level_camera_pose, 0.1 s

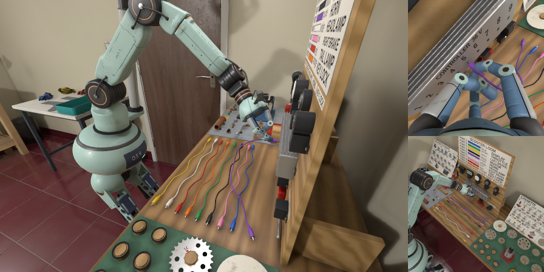R 203 297 513, 44 64 -63, -81 59 3, 17, tips 0 28 101, 10 1 141, -11 1 142. Base. Camera 1305, -2 48 88, 100 4 0
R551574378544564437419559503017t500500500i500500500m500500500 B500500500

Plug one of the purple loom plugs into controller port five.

R552574378544564437419559503002i485498492m517498491
